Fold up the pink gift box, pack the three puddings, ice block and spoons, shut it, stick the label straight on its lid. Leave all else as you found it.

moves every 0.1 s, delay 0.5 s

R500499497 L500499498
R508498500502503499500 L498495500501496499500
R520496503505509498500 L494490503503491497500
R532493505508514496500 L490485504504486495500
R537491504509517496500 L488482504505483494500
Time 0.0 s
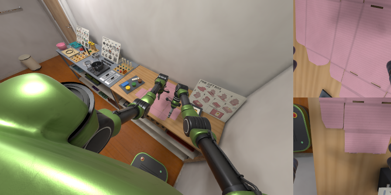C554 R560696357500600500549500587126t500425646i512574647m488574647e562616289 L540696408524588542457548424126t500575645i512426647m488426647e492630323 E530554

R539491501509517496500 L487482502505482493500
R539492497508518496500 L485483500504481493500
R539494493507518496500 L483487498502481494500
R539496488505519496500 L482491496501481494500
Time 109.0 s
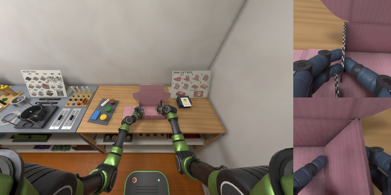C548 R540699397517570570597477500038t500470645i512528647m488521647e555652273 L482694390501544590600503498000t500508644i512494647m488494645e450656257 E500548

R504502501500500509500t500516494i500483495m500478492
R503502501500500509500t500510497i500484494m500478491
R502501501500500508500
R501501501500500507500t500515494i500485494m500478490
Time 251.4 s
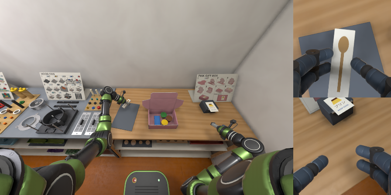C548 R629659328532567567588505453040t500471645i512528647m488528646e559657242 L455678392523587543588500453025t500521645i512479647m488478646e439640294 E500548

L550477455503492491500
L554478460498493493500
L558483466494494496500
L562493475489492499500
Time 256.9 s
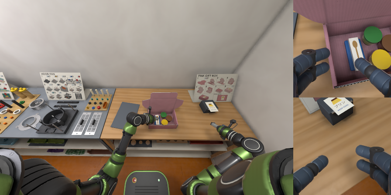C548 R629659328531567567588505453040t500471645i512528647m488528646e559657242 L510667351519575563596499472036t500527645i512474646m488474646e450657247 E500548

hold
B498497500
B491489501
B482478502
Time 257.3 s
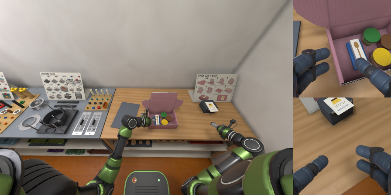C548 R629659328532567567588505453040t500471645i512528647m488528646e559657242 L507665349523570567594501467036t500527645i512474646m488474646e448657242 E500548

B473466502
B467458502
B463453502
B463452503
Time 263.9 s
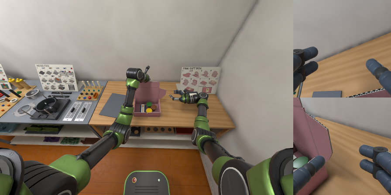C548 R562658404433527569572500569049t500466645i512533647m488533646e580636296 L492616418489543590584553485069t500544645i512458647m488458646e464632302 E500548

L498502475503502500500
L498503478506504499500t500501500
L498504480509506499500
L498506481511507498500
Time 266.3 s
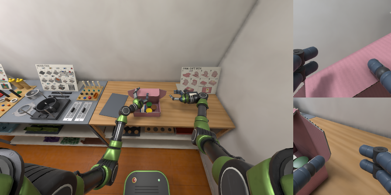C548 R562658404433527570572500569049t500466645i512533647m488533646e580635297 L493643395528483594584552485072t500547645i512458647m488458646e450655261 E500548

L450522505485511491500
L446527508486514489500
L445529509486515488500
L445529509487515488500
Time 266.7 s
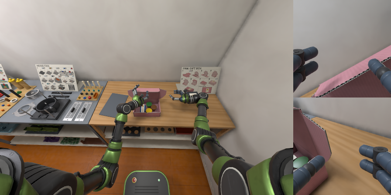C548 R562658404433527570572500569049t500466645i512533647m488533646e580636297 L492630390521498598584552483072t500547646i512458647m488458646e451655259 E500548

L446530509487515488500
L446530509487514489500
L445530510486514489500
L447530511486514489500
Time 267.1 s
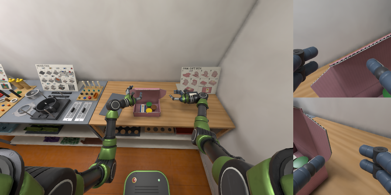C548 R562658404433527569572500569049t500466645i512533647m488533646e580635297 L478635390530514594585541467070t500544646i512457647m488457646e447654263 E500548

L458527518487513490500
L473523525489511492500
L493514528493507495500
L507507525
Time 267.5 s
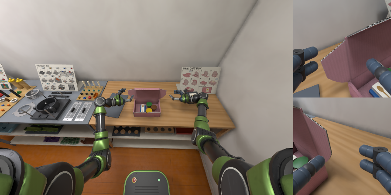C548 R562658404433527570572500569049t500466645i512533647m488533646e580636297 L461646393548522585582522447070t500544646i512457647m488457646e439651273 E500548

L512502516
hold
hold
L500499499500500500500
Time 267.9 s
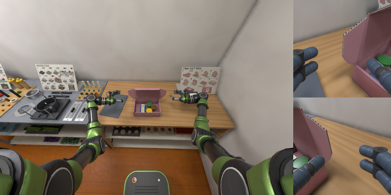C548 R562658404433527570572500569049t500466645i512533647m488533646e580636297 L446656398564526572574504433070t500544646i512457647m488457646e429641289 E500548

hold
R500499499
hold
R494499500t500505500i500495500m500496500 L505499500t500492500i500508500m500509500
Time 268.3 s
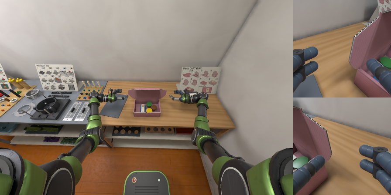C548 R562658404433527570572500569049t500466645i512533647m488533646e580636296 L448658405567527569572500431070t500544646i512457647m488457646e427635297 E500548

R483499503 L513499501t500488500i500512500m500512500
R473499505t500505500i500495500m500496500 L521499503t500488500i500512500m500512500
R467499507t500504500i500496500m500496500 L526499504t500488500i500512500m500511500
R466499507i500497500m500496500 L527499505t500496499i500503500m500503500
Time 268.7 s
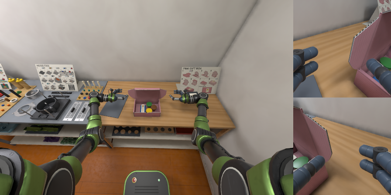C548 R562658404433527570572500569049t500466645i512533647m488533646e580636296 L448658405567527569572500431070t500544646i512457647m488457646e427635297 E500548

R465499507m500499501 L527499505t500497500i500503500m500502500
R466499507t500506499i500495499m500496500 L527499504t500497500i500502500m500501500
R468499506t500501500i500498500m500499500 L525499504t500493499i500505499m500505499
R474499505i500501500m500499500 L520499503t500499500i500501500m500501500
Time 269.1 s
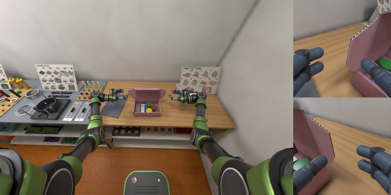C548 R557658405433527569572500569041t500471645i512528647m488530646e578636297 L451658406567527569572500431049t500534646i512467647m488467646e428635297 E500548

Ri500502500 Lt500496499i500504499m500504500
L505499500t500502501i500500501m500500501
R498499499t500499500
Li500499500
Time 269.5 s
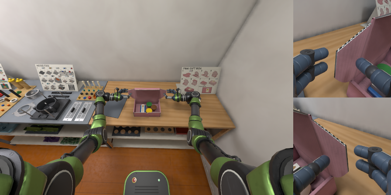C548 R546658407433527569572500569034t500475645i512525647m488527647e573637297 L461658408567527569572500431038t500528645i512473647m488472646e432636298 E500548

Lt500501500
Rt500504500i500496500m500496500 Lt500495500i500505500m500505500
R500499498500502499500m500495500 L500499498500498500500t500494500
R500499497500505499500t500504500i500496500m500495500 L501499497500495500500t500494500i500505500m500506500
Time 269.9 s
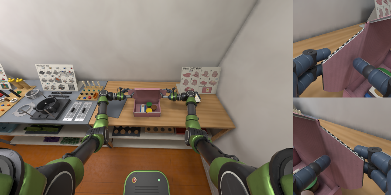C548 R539658409434527570572500569033t500475645i512525646m488526647e571637298 L466658409567527569572500431031t500524645i512476646m488475646e435636298 E500548

R499499496500507500500t500504500i500496500m500495500 L501499496500493500500t500494500i500505500m500506500
R499498496500507500500t500504500i500496500m500495500 L501499495500493500500t500494500i500505500m500506500
R499499496500507500500t500504500i500496500m500495500 L501498496500493500500t500494500i500505500m500506500
R499499496500507500500t500504500i500496500m500499500 L501499496500493500500t500494500i500505500m500501500
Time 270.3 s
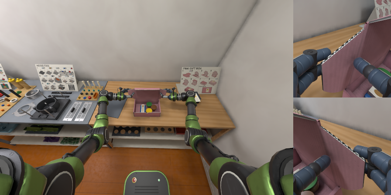C548 R539658409433527570572500569031t500476645i512523646m488524647e571637298 L466658409567527569572500431030t500524646i512477647m488477647e435636298 E500548

R499500496500508500500t500504500i500496500m500501500 L501499497500492500500t500499500i500505500
R499499496500508501500t500504500i500496500 L501499496500492500500t500500499i500505500
R499499496500508500500t500504500i500496500 L502499496500492500500t500495498i500502499m500504499
R498499496500508500500t500499500i500501500m500499500 L502499496501492500500t500489496i500504498m500508497
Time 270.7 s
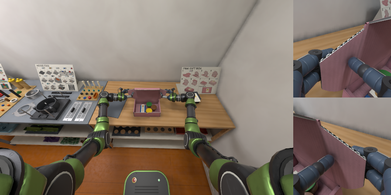C548 R539658408439528574577500564021t500481645i512519646m488518647e569640294 L466658408562528574577500436016t500516646i512483647m488483647e436639294 E500548

R498499496501510500500t500504498i500497498m500495498 L503499496501489500500t500485494i500507496m500511496
R496499495501514500500t500508496i500493497m500491497 L503499495500486500500t500486494i500509496m500511496
R495499493501518500500t500512495i500490497m500489497 L504499494500482500500t500489496
R494499492500521500500 L505499493500479500500t500491497
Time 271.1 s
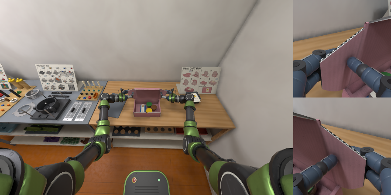C548 R539658408446528579582500557015t500485645i512515647m488519647e568643289 L466658408555528579582500443014t500516646i512487647m488483647e438643289 E500548

R494499492500523500500 L506499492501477500500m500510497
R493499492500523500500m500493498 L506500491501477499500
R491499491501520500500i500494498m500492497 L508500490501480499500
R488499490501516500500 L511499489500484499500
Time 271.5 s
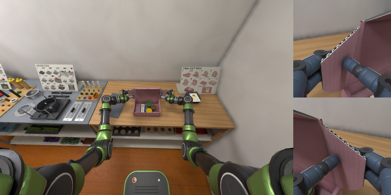C548 R538658407456528585589499546008t500489644i512512645m488516646e565647283 L467658407544528585589500454003t500509644i512490645m488486646e440646283 E500548

R485499490501510501500t500506498 L514499489500490500500
R483499491m500492497 L517499490i500508498m500511496
R483500490502502501500i500493498m500491497 L517500490502498500500
R484502489503500500500i500492497 L516502489503499499500i500509497
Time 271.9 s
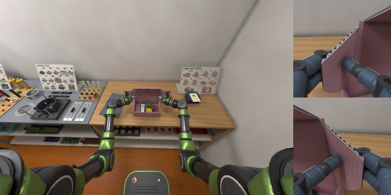C548 R537658405479529594598499522004t500491643i512510645m488514646e561652272 L468658405521528594597500478002t500508644i512490645m488487646e445652272 E500548

R489506484506500500500t500503499 L512506484506500499500
R493510479507499500500t500504499i500491497m500495498 L507510479508501499500i500509496
R496514476508499501500 L503514476508501499500t500493497m500507497
R498516475507499501500m500496499 L502516475507501499500
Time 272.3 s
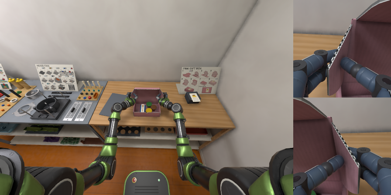C548 R533658402490528596599500510000t500495642i512510645m488512645e558654265 L472658402510528595599500489000t500506643i512490645m488489646e448654265 E500548

R498519477507499501500 L502519477507501500500i500509497
R498521479506499500500t500506498m500495499 L502521478506501500500
R499524481506499500500 L502523480506501500500
R499525482506500500500i500490496m500495498 L502524482506501499500
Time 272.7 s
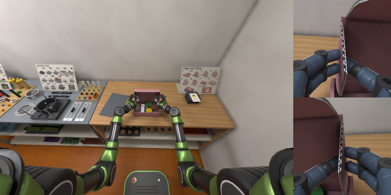C548 R530660397491521597600500510000t500493643i512510645m488510645e557655260 L475660397510521597600500490000t500507644i512491645m488491645e448655260 E500548

R499526484506500501500t500506497 L502526484506501499500
R499525487505500501500 L502525487505501500500
R499518491i500491497 L502518491503501500500
R499510496502499500500
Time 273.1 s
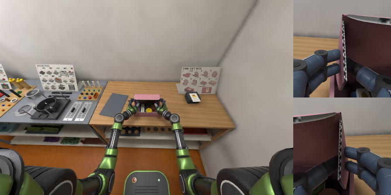C548 R530665390490513599600500510000t500494643i512510645m488510645e557657251 L475665390510513599600500490000t500507644i512491645m488491645e448657251 E500548

hold
hold
hold
hold
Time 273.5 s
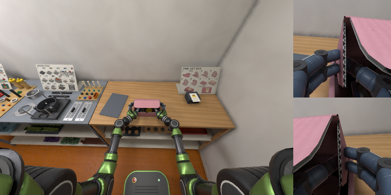C548 R530673385491506599600500509000t500494644i512509645m488510645e558657246 L475673385510506599600500490000t500507644i512491645m488491645e448657247 E500548

L502500499t500496499i500505499m500503499
L502500498t500501500i500501500m500501500
L502500496t500501500i500499500m500498500
L502500493t500503500i500498500m500497500
L501500480t500504500i500497500m500496500
L500500466t500510501i500493500m500492500
L499500453t500518501i500483500m500482500
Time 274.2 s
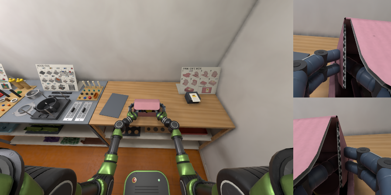C548 R530674385490505599600500510000t500494643i512509645m488510645e558657246 L475674384510506599600500490000t500507644i512490645m488491645e448657246 E500548

L499499446t500525501i500473499m500473499
L500495444500502502500t500526500i500473499m500474499
L502489446499504504500i500485500m500486500
L504479459496509507500i500495500
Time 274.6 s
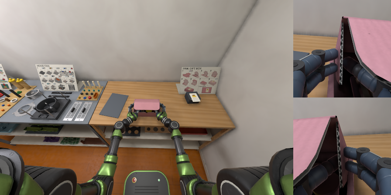C548 R530674384490505599600500510000t500494643i512509645m488510645e558657245 L475675382510506599599500490007t500510644i512486646m488486646e448657243 E500548

L506470473493513511500
L508464487491515514500
L509463494490516515500
L510464500490516515500
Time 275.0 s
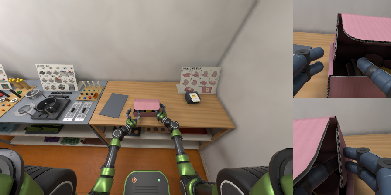C548 R530674385490505599600500510000t500494643i512509645m488510645e558657246 L475674365511506599599500489056t500535646i512462646m488462646e447656227 E500548

L511466505490516515500
L514471514489515515500
L518475522488514515500
L521481530488512513500
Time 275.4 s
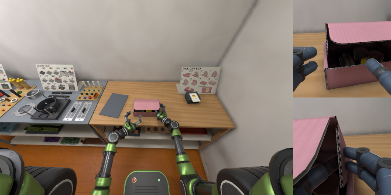C548 R530674385490505599600500510000t500494643i512509645m488510645e558657246 L478666354523514596597510476070t500544645i512456646m488456646e447654219 E500548

L522487535488510512500
L523491538488509511500
L523493538489508510500
L523497535490508510500
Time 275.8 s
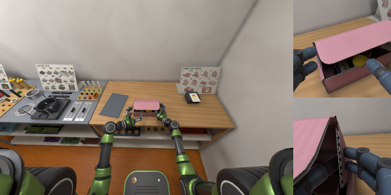C548 R530674385490505599600500510000t500494643i512509645m488510645e558657246 L482655355536531588588522457070t500544645i512456646m488456646e447657231 E500548

L521502529492507510500
L515509516495505508500
L509515503498503506500
L503519494501501504500
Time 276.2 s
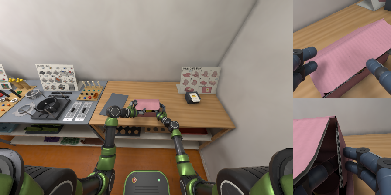C548 R530674384490505599600500510000t500494643i512509645m488510645e558657246 L490651366541548578577527443070t500544645i512456646m488456646e448656255 E500548

L501519490
L500513492
hold
hold
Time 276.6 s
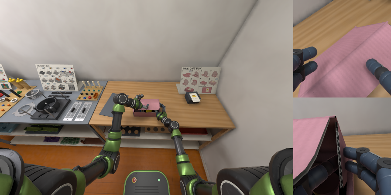C548 R530674384490505599600500510000t500493643i512509645m488510645e557657245 L497651376541560569569529434070t500544645i512456646m488456646e452651273 E500548

hold
hold
hold
R499500497t500503499i500496499m500497499
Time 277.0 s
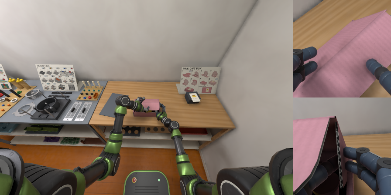C548 R530674384490505599600500510000t500493643i512509645m488510645e558657246 L498657375539561569567532433070t500544645i512456646m488456646e452652270 E500548

R498500492t500499500i500499500m500499500
R498501481t500499500i500501500m500502500
R499502470t500497500i500502500m500503500
R504501460498500500500t500496500i500503500m500504500 Lt500501501
R513499457495500500500t500490501i500508500m500508500
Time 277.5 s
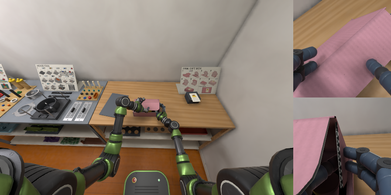C548 R530674384490505599600500510000t500493643i512509645m488510645e558657245 L498658374539561569568532434070t500544645i512456646m488456646e452653269 E500548

R530493466489501499500t500488501i500510500m500509500
R545488481483502498500t500489501 L500500499
R552484497478503498500i500505501m500504501 Li500501500m500501500
R549485508476504498500m500502501 Lt500496499i500504500m500504500
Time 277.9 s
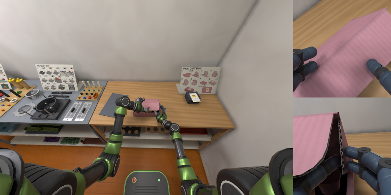C548 R530675378490506599599500510004t500491644i512512646m488513646e558657240 L498658374539561569567532433071t500544645i512456646m488456646e452653269 E500548

R536487521475504498500 Lt500493499i500506500m500506500
R522489533475504499500t500499500i500501500 Lt500493499m500506500
R511490542475504499500 Lt500495500i500505500m500507500
R505491547475504499500 Lt500497500
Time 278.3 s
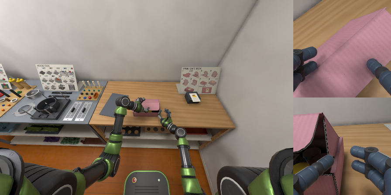C548 R540673368491519598600500509025t500478645i512521646m488521646e557656229 L498658374539561569568532434071t500545646i512456646m488456646e452653270 E500548

R501490548475503499500
R499490549476503499500
R495491550476503500500 Lt500501500m500504500
R487494550476503500500 Li500499500
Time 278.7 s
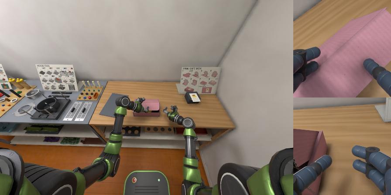C548 R551670375495546589600500506029t500476645i512523647m488523647e558657240 L498658374539561569568532434062t500539645i512462646m488458647e452653269 E500548

R472497546479502500500 Lm500503500
R456501540482501499500 L500500499501500500500
R444505534486501500500 L500500499502500501500t500501500
R439507530488500500500 L500501499503500503500
